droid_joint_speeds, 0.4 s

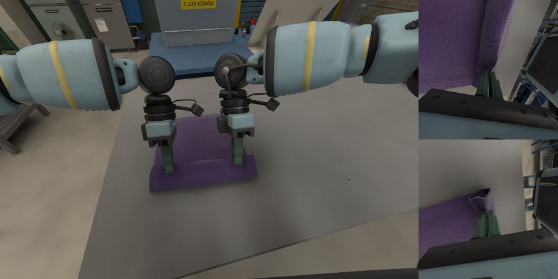R joints 146 17 -118 87 -42 90 -39, 450 -89 53, -52 -6 -85, -85 -8 52, 5. L joints 139 24 -106 93 132 -91 -21, 435 85 53, -52 -4 -85, -85 -8 52, 5. Torso joints 280. Base. Head -3 48. Camera 231 -4 378, 67 -3 -74, -5 -100 0

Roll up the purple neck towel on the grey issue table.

[0.21, 0.25, 0.08, 0.77, -0.51, -0.53, 0.52, 0.99, 0.25, 0.13, -0.05, 0.70, -0.45, 0.45, 0.48, 0.99, 0.005, 0.000, 0.000, 0.000, 0.00, 0.00]
